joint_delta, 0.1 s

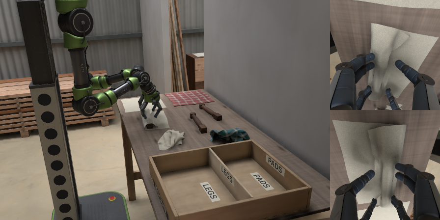R joints -27 -7 113 -10 -74 -152, 419 -48 49, -13 10 -99, -99 -2 12, 45, tips 0 -32 145, 12 30 147, -12 30 147. L joints -23 -7 113 -9 -73 -155, 430 67 47, -12 -10 -99, 99 -1 -12, 45, tips 0 32 145, 12 -31 147, -12 -31 147. Torso joints 704. Base. Camera 113 -1650 685, 22 91 -35, 97 -25 -4

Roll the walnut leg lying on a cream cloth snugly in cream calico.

R478465523459555534501t500500500i500500500m500500500 L480466524460553533501t500500500i500500500m500500500 B500500500
